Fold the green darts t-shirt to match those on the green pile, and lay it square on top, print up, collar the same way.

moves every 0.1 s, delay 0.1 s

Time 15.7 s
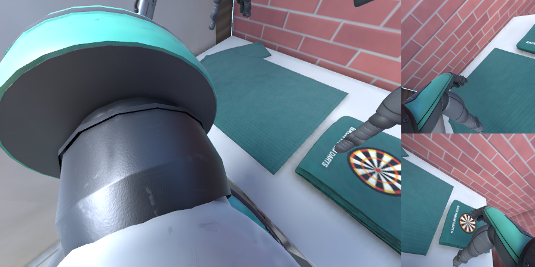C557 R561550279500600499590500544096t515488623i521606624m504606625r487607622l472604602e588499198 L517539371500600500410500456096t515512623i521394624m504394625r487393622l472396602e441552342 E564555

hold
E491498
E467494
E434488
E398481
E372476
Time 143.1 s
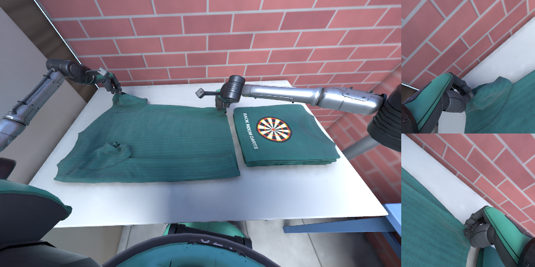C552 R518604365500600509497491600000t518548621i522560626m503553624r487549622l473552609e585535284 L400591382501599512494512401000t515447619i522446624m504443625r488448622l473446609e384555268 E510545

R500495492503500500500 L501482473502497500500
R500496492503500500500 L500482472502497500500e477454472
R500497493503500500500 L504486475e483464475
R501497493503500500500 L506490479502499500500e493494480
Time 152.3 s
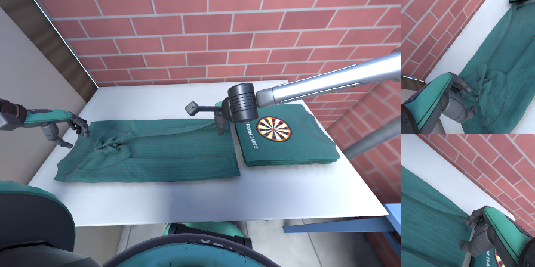C552 R514589327499600499498501600037t515521624i521573625m504572625r487573622l472575610e588502277 L395585314495599485463484408036t515479624i521428625m504427625r487427621l473425609e379556220 E510545

R496489498497500500500 L499495503498503501500
hold
R499498500 L500499501
hold
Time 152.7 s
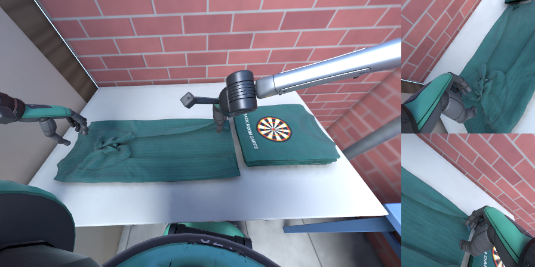C552 R513586326500600497498503600037t515521624i521573625m504572625r487573622l472575610e588501276 L395584315493598484461482410036t515479624i521428625m504427625r487427621l473425609e378554222 E510545

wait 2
B500496495
B501486482
B502470464
B503456447
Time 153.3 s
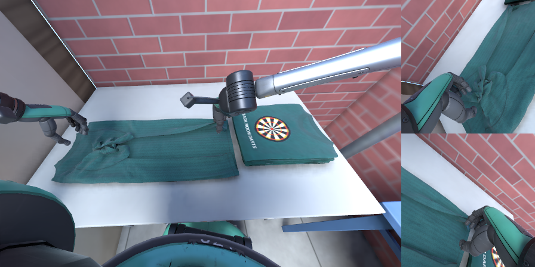C552 R513586326500600497498503600037t515521624i521573625m504572625r487573622l472575610e592501275 L396584315494598484461483410036t515479624i521428625m504427625r487427621l473425609e382554224 E510545

B502447436
B502445433
B502449438
B502460450
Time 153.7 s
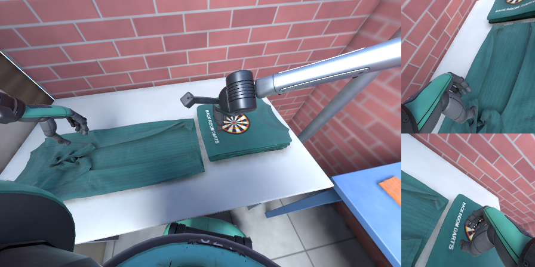C552 R513586326499600497498503600037t515521624i521573625m504572625r487573622l472575610e586501276 L395583315493598484461482410036t515479624i521428625m504427625r487427621l473425609e377554222 E510545

B501475467
hold
hold
hold
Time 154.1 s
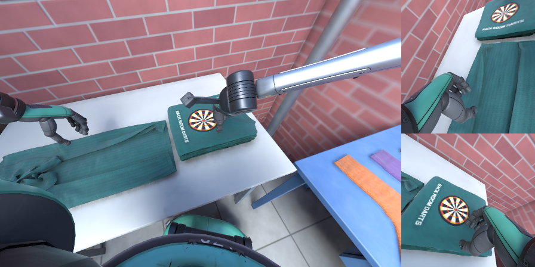C552 R513586326499600497498503600037t515521624i521573625m504572625r487573622l472575610e586501277 L395583315493598484461482410036t515479624i521428625m504427625r487427621l473425609e376554222 E510545

hold
hold
hold
hold
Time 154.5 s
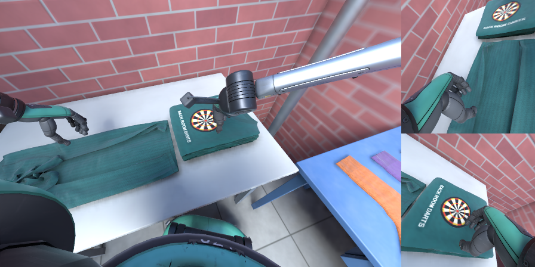C552 R513586326499600497498503600037t515521624i521573625m504572625r487573622l472575610e587501277 L395584315493598484461482410036t515479624i521428625m504427625r487427621l473425609e378554222 E510545

hold
hold
hold
R495499496500499500500t500499500m500501500r500501500l500501500 L507500504501498500500t500502500i500498500m500498500r500498500l500498500
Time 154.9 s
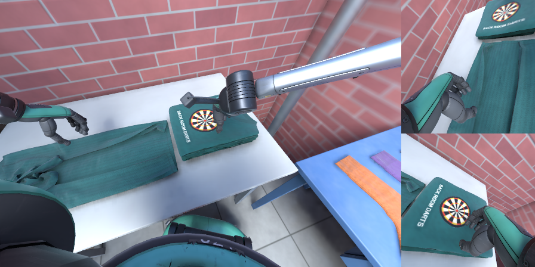C552 R513586326500600497498503600037t515521624i521573625m504572625r487573622l472575610e588501277 L395584315493598484461482410036t515479624i521428625m504427625r487427621l473425609e378554222 E510545

R489498492501498500500 L513501509501495500500t500503500i500497500m500497500r500497500l500497500
R484498489501497500500 L518502513501493500500
R482498488501497500500 L519502515501493500500
R480498486501496500500 L522502516502492500500
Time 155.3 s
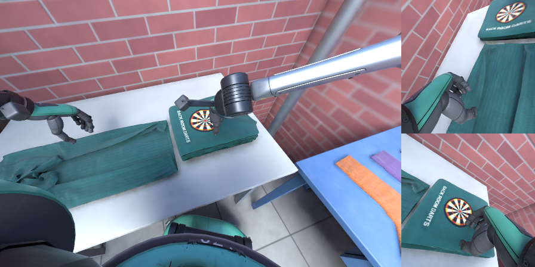C552 R508586323500600498495502600038t515520624i521573625m504573625r487574622l472576610e584500278 L400584318495599484467483407041t515481624i521425625m504425625r487425621l473423609e377553226 E510545

R478498484502496500500 L524503517503491500500
R476499483502495500500 L526503519503490499500
R475499483502495500500 L527504520503489499500
R474499483502495501500 L527504520502488499500
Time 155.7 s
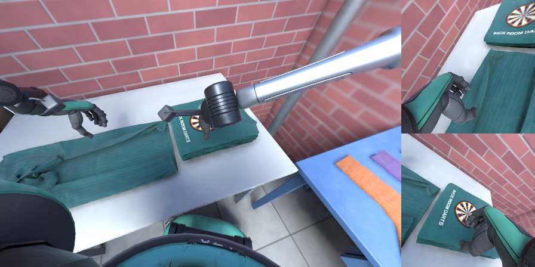C552 R499585317500600500489500599038t515520624i521573625m504573625r487574622l472576610e578499281 L410586326497599487479487403042t515482624i521425625m504424625r487424621l473422609e374549233 E510545

R474501482502495501500 L528505520503488500500
R473502482502494500500 L529505520503488500500
R473503482502494500500 L529506520503488499500
R474505483501495500500 L528507519502489499500
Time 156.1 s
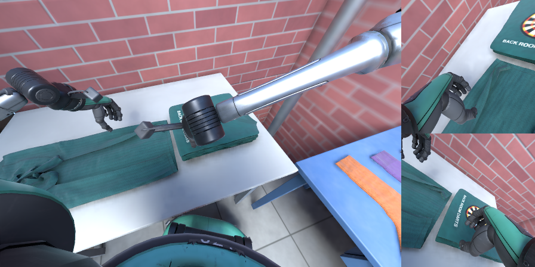C552 R489585310499600503481497598038t515520624i521573625m504573625r487574622l472576610e570500283 L422588334499599490495490401042t515482624i521425625m504424625r487424621l473422609e373540246 E510545

R475507484501496501500 L526508518502491500500
R477509485502497501500 L525508516502492500500
R478511485502497501500 L524508515502492500500
R480511486501497500500e480514507 L522508514501492500500
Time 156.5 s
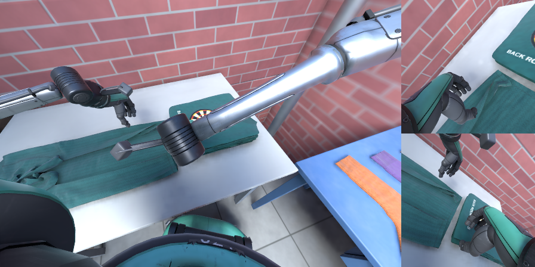C552 R479589304499600505476494597038t515520624i521573625m504573625r487574622l472576610e560502286 L432591341500600492508492401042t515482624i521425625m504424625r487424621l473422609e375527261 E510545

R481511488501497500500e484520509 L521508513501493500500
R482511489501498500500e489527509 L519508512501493499500
R483511490501498501500e490529508 L518508511501494499500e516487527
R485510491501498501500e492529507 L516507510501494500500e514491525
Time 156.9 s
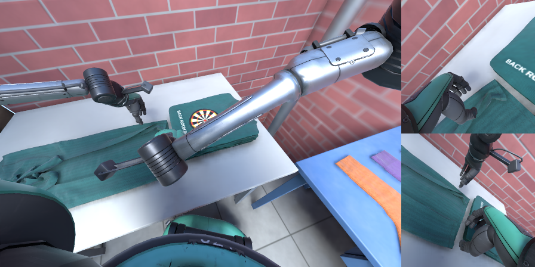C552 R471593299498600507473493596038t515520624i521573625m504573625r487574622l472576610e555512289 L440595346501600493518493402042t515482624i521425625m504424625r487424621l473422609e382518274 E510545

R487511491501498501500e493528505 L515507508501495500500e515493521
R489509493501498500500e493523504 L512505508501495500500e513491519
R491507494501498500500e493518502 L510504506501496500500e513491515
R494505496 L506503503
